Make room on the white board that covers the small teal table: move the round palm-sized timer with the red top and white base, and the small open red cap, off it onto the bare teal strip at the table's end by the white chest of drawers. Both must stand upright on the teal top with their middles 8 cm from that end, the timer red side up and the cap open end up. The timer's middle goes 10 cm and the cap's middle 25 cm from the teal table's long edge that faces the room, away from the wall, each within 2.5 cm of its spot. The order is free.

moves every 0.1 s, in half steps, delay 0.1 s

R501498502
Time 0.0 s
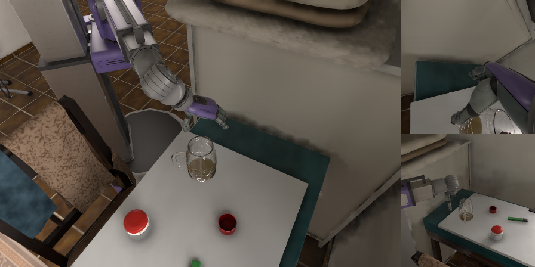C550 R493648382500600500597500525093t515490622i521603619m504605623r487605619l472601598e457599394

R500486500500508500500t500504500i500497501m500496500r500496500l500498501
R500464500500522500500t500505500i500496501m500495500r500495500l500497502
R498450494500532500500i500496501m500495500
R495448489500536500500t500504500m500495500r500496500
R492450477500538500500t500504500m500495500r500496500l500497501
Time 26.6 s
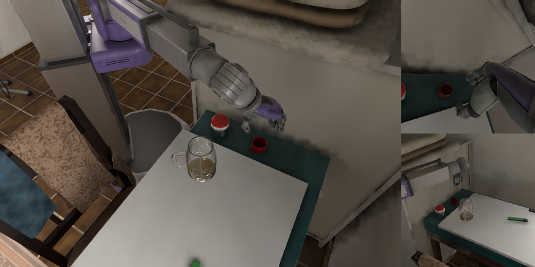C550 R532640372500600500594500533061t515510622i521585623m504586623r487586619l472587605e493592380

R499498503
hold
hold
R499498503
hold
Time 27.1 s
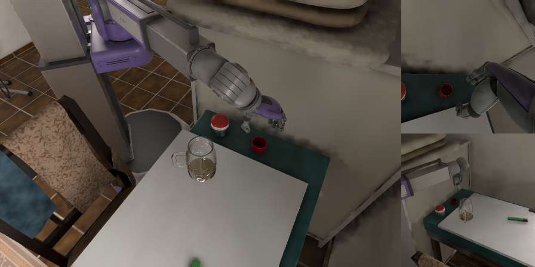C550 R532640372500600500594500533061t515510622i521585623m504586623r487586619l472587605e493592380

hold
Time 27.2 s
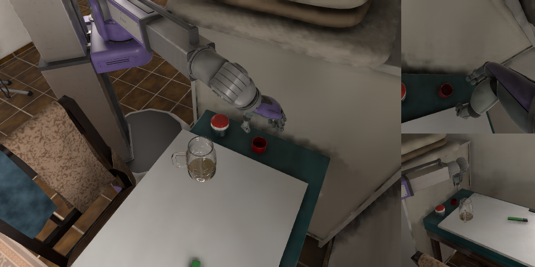C550 R532640372500600500594500533061t515510622i521585623m504586623r487586619l472587605e493592380

R501498502
done
